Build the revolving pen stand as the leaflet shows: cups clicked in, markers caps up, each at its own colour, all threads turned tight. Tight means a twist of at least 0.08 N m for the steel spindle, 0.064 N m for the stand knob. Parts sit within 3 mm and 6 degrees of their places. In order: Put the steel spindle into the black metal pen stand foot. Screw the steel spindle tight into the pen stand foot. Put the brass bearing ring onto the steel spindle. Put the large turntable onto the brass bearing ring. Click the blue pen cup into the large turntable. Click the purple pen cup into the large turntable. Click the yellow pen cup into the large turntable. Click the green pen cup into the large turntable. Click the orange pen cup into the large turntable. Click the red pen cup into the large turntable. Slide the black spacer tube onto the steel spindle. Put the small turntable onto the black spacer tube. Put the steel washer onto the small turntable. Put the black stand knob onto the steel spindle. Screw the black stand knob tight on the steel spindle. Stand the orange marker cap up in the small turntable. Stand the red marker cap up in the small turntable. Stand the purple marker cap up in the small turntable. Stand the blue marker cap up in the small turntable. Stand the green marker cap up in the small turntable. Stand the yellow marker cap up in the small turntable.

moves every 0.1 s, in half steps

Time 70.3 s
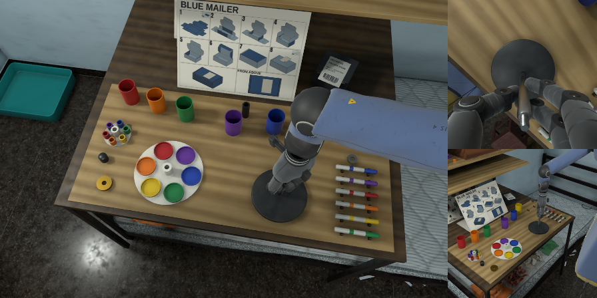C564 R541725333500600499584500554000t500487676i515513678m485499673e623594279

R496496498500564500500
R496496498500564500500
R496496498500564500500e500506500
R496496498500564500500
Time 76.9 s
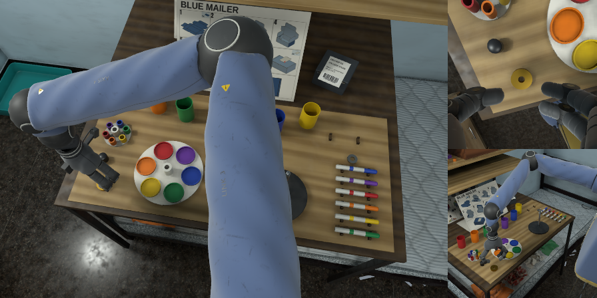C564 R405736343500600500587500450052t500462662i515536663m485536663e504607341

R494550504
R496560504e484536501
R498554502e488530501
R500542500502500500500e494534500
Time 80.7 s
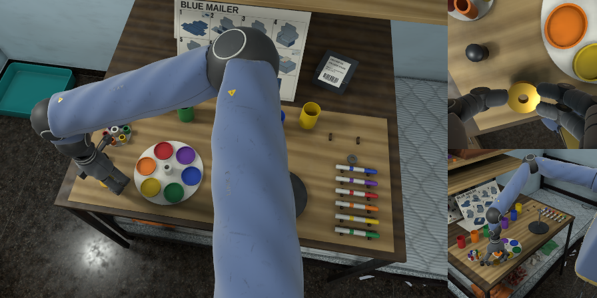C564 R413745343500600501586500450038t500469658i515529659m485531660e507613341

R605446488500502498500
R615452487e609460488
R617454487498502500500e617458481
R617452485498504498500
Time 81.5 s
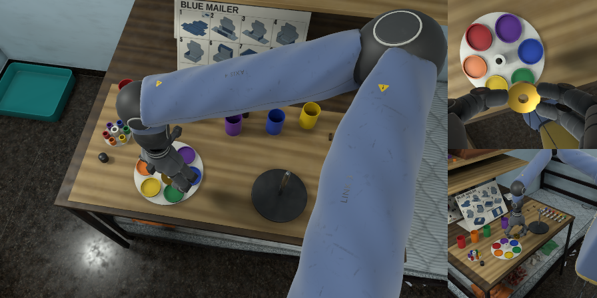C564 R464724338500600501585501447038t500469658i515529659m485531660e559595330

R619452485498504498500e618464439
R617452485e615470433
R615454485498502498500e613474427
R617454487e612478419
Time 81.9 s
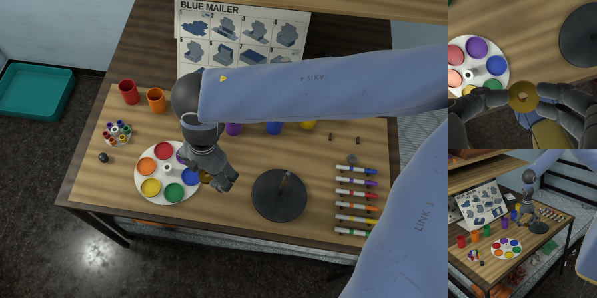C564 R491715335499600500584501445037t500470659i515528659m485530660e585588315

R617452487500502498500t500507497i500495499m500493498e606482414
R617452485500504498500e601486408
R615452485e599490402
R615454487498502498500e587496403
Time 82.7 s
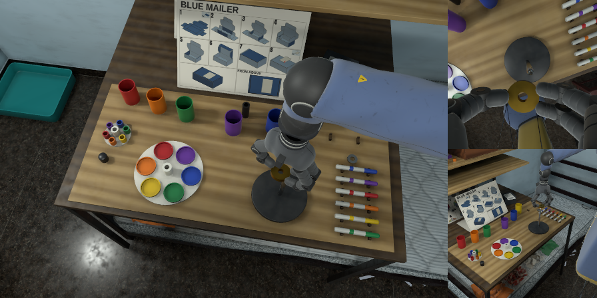C564 R535699331499600500582501443037t500470659i515528660m485530660e622584277

R526492496
hold
hold
R498496498500500498500
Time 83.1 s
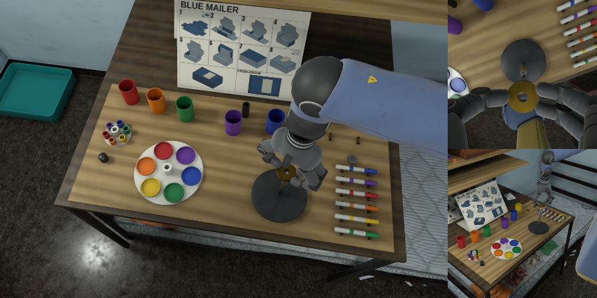C564 R537698331500600500582500442037t500470659i515528660m485530660e624585274

R500498498
R502508506
R507520514
R509528517
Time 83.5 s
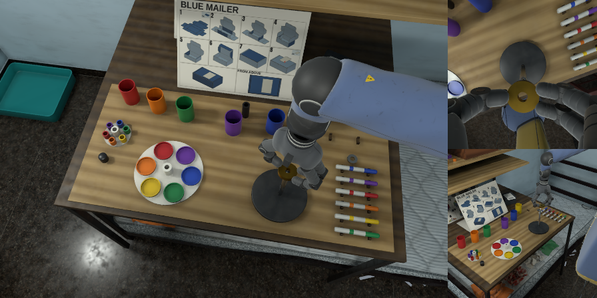C564 R539702333500600500582500442037t500470659i515528660m485530660e624586275

R509530513
R505528508
R500520502
R498510498
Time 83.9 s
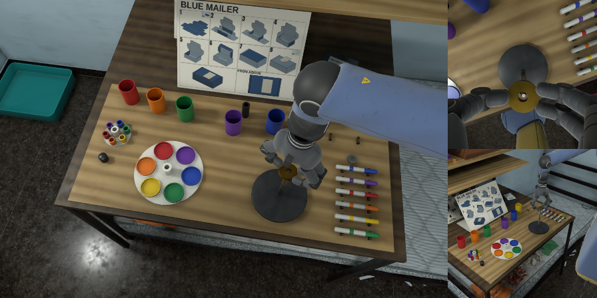C564 R540708335500600500582500442037t500470659i515528660m485530660e624589276

hold
hold
hold
R498500498502500500500
R498506496
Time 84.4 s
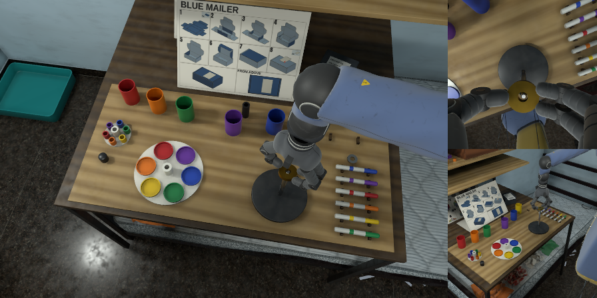C564 R540709335500600501582500442037t500470659i515528660m485530660e624590276

R498508496
R498506498
R498494498
hold
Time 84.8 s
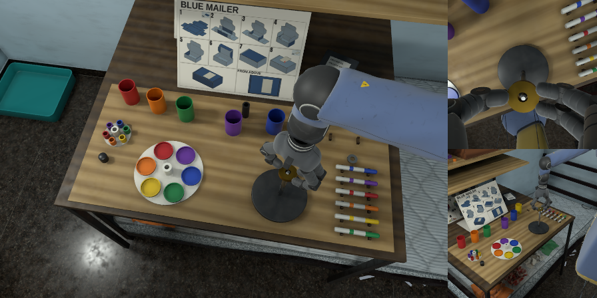C564 R540709335500600501582500442037t500470659i515528660m485530660e624591276

hold
hold
hold
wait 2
R498498500
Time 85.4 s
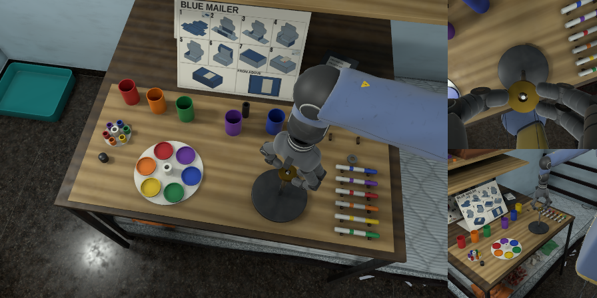C564 R540709335500600501582500442037t500470659i515528660m485530660e624590276

R496500500
R496500498
R496500496
hold
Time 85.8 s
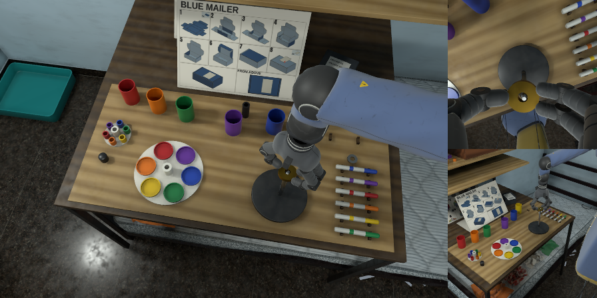C564 R540710335500600501582500442037t500470659i515528660m485530660e624591277

R496500494
hold
R498500494
hold
hold
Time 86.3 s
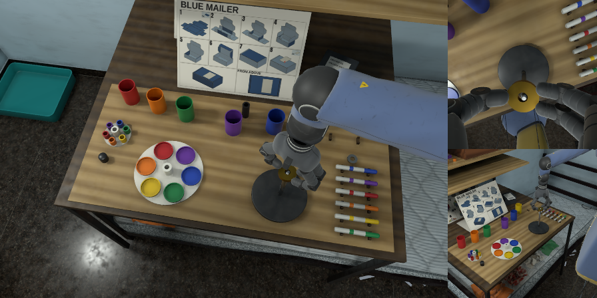C564 R540710335500600501582500443037t500470659i515528660m485530660e624591276

hold
R496500494
R496502494
R496504496
R496506496
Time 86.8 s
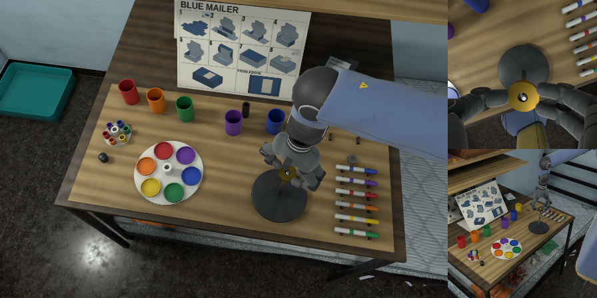C564 R540710335500600501582500442037t500470659i515528660m485530660e624591277

R496506496
hold
hold
hold
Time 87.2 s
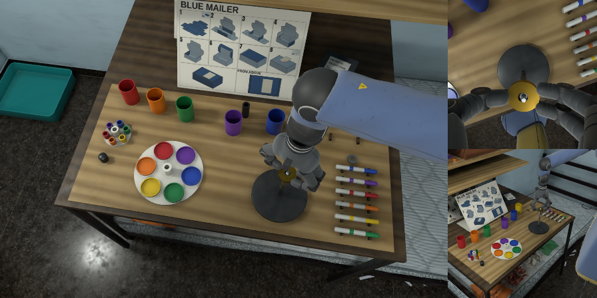C564 R540711335500600501582500442037t500470659i515528660m485530660e624591277

R496474496
R496452496
R496462496
hold
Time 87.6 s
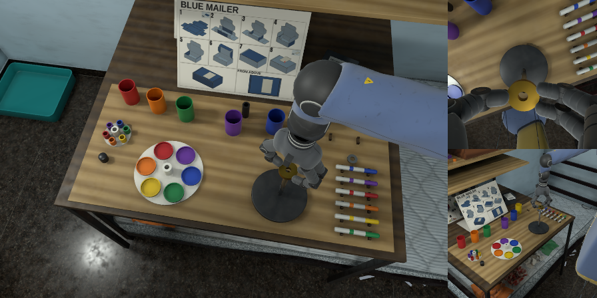C564 R539705334500600501582501442037t500470659i515528660m485530660e624589275

R498496498
hold
R498492498
R498474496e501486492
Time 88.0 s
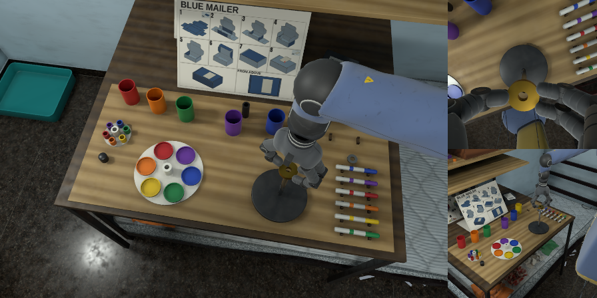C564 R540704334500600501582500442037t500470659i515528660m485530660e624589275

R495456492e499468488
R489462483e499466488
R482482475e498478494
R487494483498500500500e500494498
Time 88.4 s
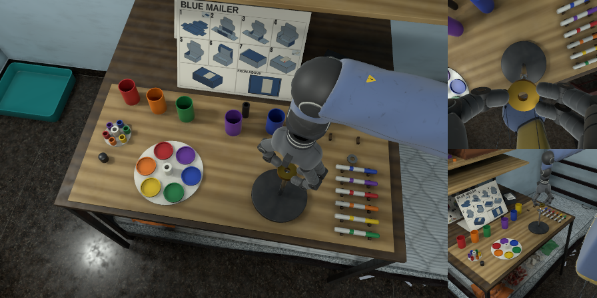C564 R537698331500600501582501443037t500470659i515528660m485530660e624582274

Re504504498
R500498498
hold
R498496496
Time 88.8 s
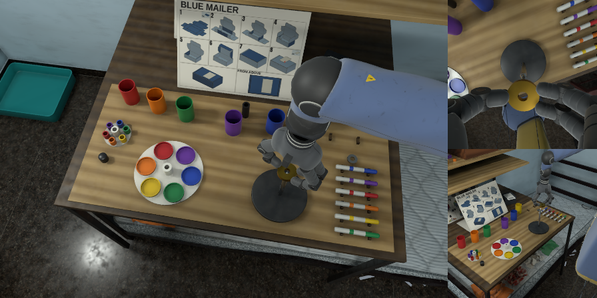C564 R537699331500600500582500442037t500470659i515528660m485530660e623582274

hold
R496496496
hold
R498496496
hold
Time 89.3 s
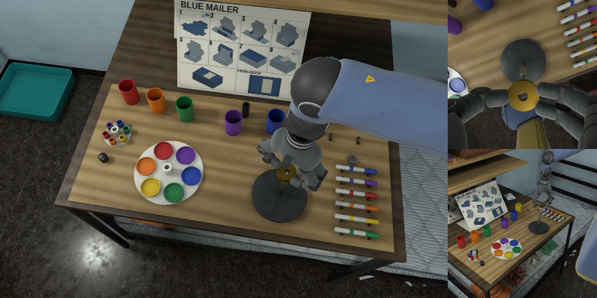C564 R537699330500600500582500442037t500470659i515528660m485530660e623582274

hold
hold
R505516510502500500500
R512534521502500502500
R511538519502500502500
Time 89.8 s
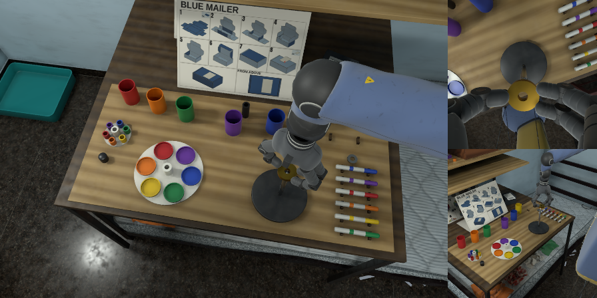C564 R539703333499600501582501443037t500470659i515528660m485530660e624585274

R507532510e504518500
R502518502e504508498
hold
hold
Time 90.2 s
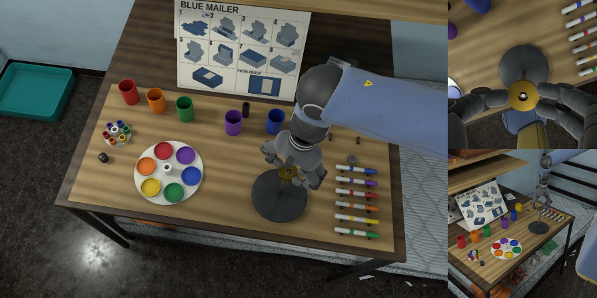C564 R540708335499600501582502443037t500470659i515528660m485530660e624586275

hold
hold
hold
R498496500
hold
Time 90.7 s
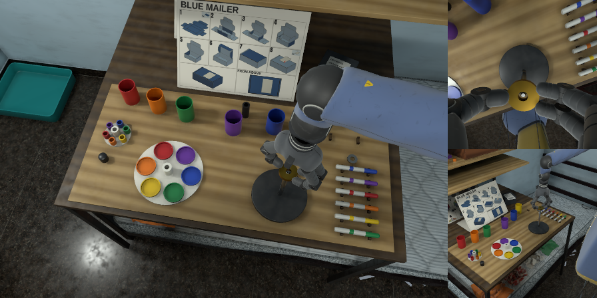C564 R540708335499600502582502443037t500470659i515528660m485530660e624586275

hold
hold
R498500498
R498504496
R496506496
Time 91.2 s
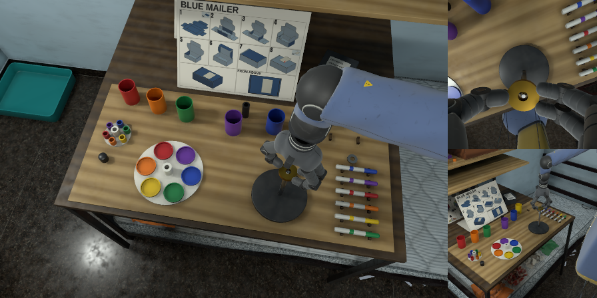C564 R540709335499600502582502443037t500470659i515528660m485530660e624587275

R496506496
R498506498
R498496498
hold
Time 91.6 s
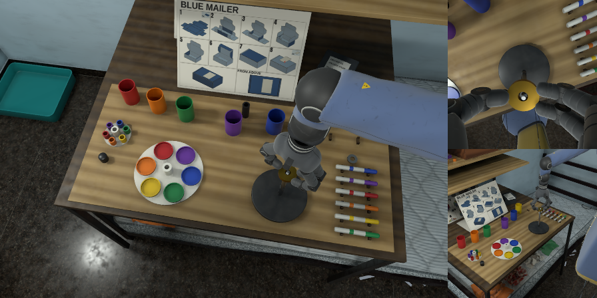C564 R540710335499600502582502443037t500470659i515528660m485530660e624587276

hold
hold
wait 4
R498498500
R498500500i500494497
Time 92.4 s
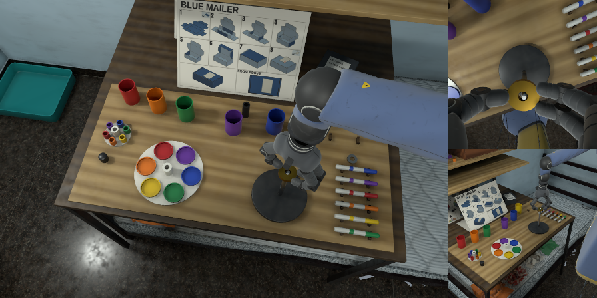C564 R540710335499600502582502443037t500470659i515528660m485530660e624587276

R496500498
hold
R496500496
R496498494
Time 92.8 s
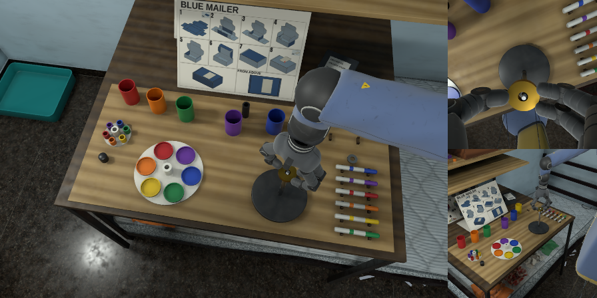C564 R540710335499600502582502443037t500470659i515529660m485530660e624588276

R496498494
hold
hold
hold
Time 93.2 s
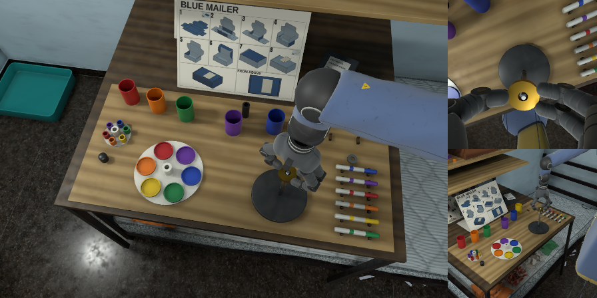C564 R540710334499600502582502443037t500470659i515529660m485529660e624588276

R494498498
R494500498
R494504498
R494506498
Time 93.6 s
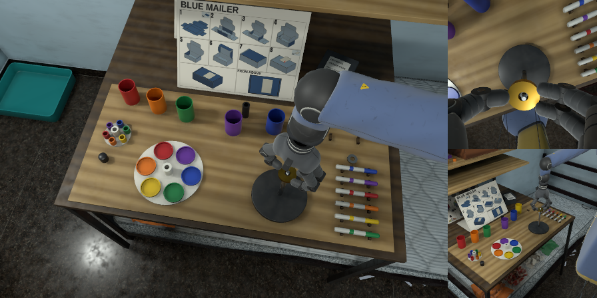C564 R540711335499600502582502442037t500470658i515529660m485530660e624588276

hold
R498496498
R496494498
hold
hold
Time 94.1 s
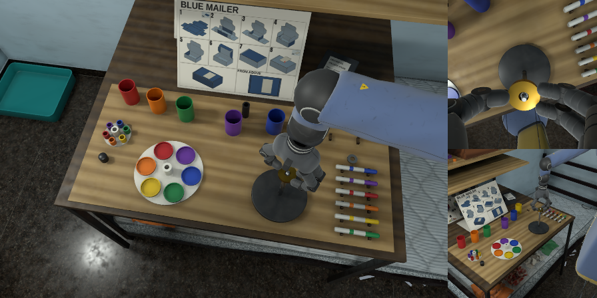C564 R540711335499600502582502443037t500471658i515529660m485530660e624588276

hold
hold
R494518498494498504500
R496540498487498511500
R496556500477500518500
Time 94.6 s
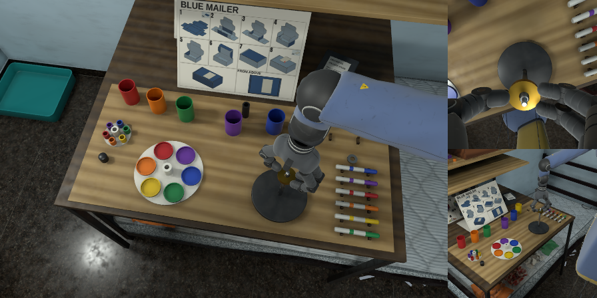C564 R540716335495600497582502443037t500471658i515530660m485530660e624591277

R498562502471500520500
R498564502470498522500e486540529
R496562502472500522500e480538534
R496562500481500515500
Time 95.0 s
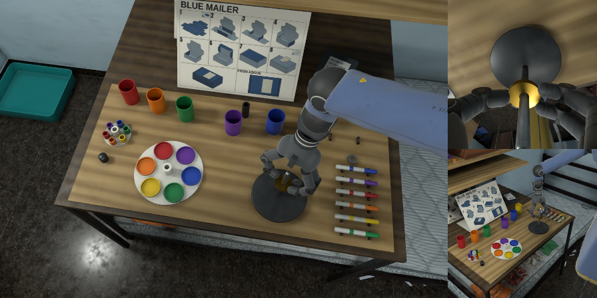C564 R540730335480595475582502443037t500471658i515531660m485531660e621599283

R496564500491500509500e493554519
R496562498e499564510
R496558498
R496548498
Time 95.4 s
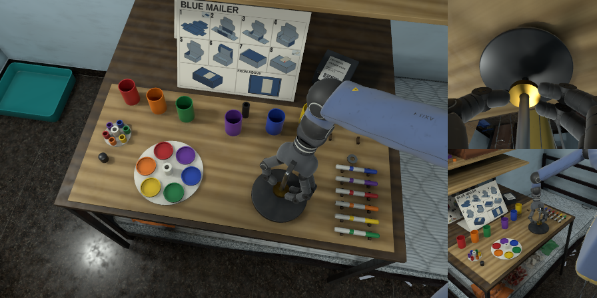C564 R540744335477593470582502443037t500471658i515531660m485531661e620610286

R494536498
R496520498t500505499i500491497m500492496
hold
Ri500492499
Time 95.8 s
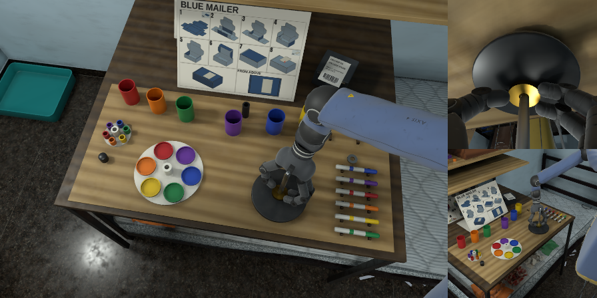C564 R540749335477593471582502442037t500471658i515530659m485530660e619612287

Ri500491498
R498496498500500500500i500492499
hold
hold
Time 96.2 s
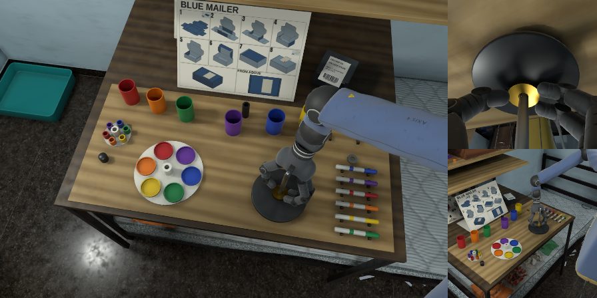C564 R540749335477593471582502442037t500470659i515530660m485530660e619612287

hold
R498496498
hold
hold
hold
R498496498
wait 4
R498498498t500504499i500496499m500496499
R494500498t500501500i500499500m500499500
R492502501t500499500i500501500m500502500
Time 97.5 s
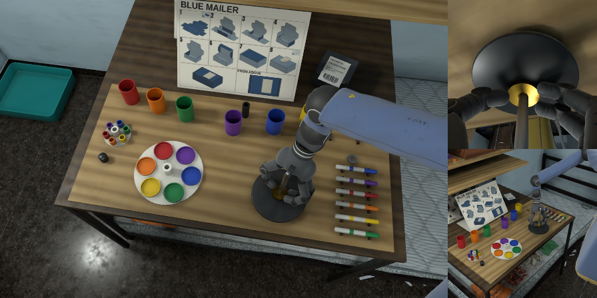C564 R540748335477593471582502442037t500470659i515530660m485530660e619612287

Rt500497500i500503500m500503500
Rt500495500i500504501m500504500
Rt500493502i500507505m500507505
Rt500493504i500506506m500505504
